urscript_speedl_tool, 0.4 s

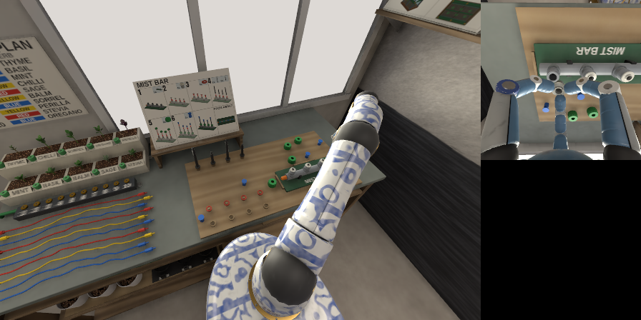R 448 623 600, -1 100 -2, -98 0 18, 17, tips 0 -20 133, 12 7 132, -14 7 133. Base. Camera 1515, 0 75 66, 100 0 0

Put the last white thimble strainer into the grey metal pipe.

speedl(in_tool([-0.018, -0.023, 0.024, 0.00, 0.00, 0.01]), a=5)
rq_move(232)
set_thumb([0.000, 0.000, 0.000])
set_index([0.000, 0.000, 0.000])
set_middle([0.000, 0.000, 0.000])
set_base([0.000, 0.000, 0.000])
